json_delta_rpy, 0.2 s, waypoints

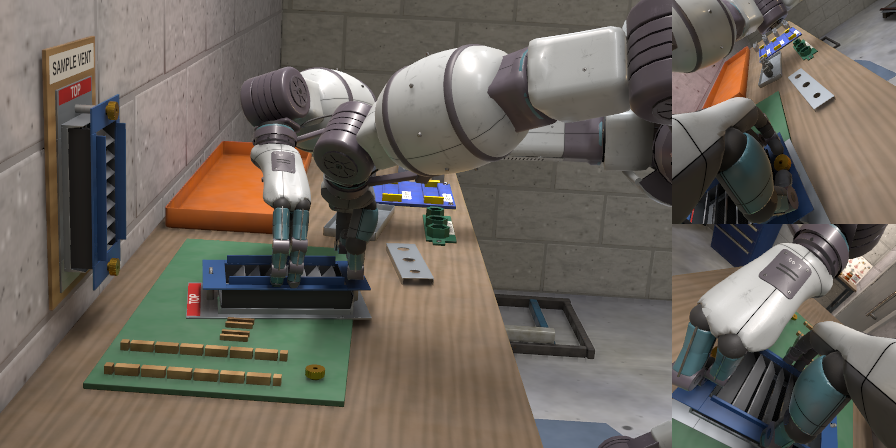R 781 205 70, 3 1 -100, -16 99 1, 97, tips 22 0 153, 30 117 154, 6 118 154. L 681 190 53, 0 -3 -100, -8 100 -3, 13, tips 24 -35 133, 26 -82 135, 9 -54 86. Base. Camera 688 1595 512, 1 -96 -26, -100 -3 5

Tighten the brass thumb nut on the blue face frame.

{"right": {"position": {"x": 1.7, "y": -0.7, "z": -11.0}, "rotation": {"roll": -0.4, "pitch": 0.3, "yaw": 0.0}, "grip": 0.69, "thumb": {"thumb_x": 1.4, "thumb_y": 28.0, "thumb_z": 0.1}, "index": {"index_x": -0.4, "index_y": -18.0, "index_z": 1.1}, "middle": {"middle_x": -0.6, "middle_y": -9.9, "middle_z": 0.3}}, "left": {"position": {"x": 1.4, "y": -0.1, "z": 1.0}, "rotation": {"roll": 0.0, "pitch": 0.1, "yaw": 0.0}, "grip": 0.10, "thumb": {"thumb_x": 0.1, "thumb_y": -0.5, "thumb_z": 0.0}, "index": {"index_x": 0.0, "index_y": -0.1, "index_z": 0.0}, "middle": {"middle_x": 0.0, "middle_y": 0.2, "middle_z": 5.3}}}
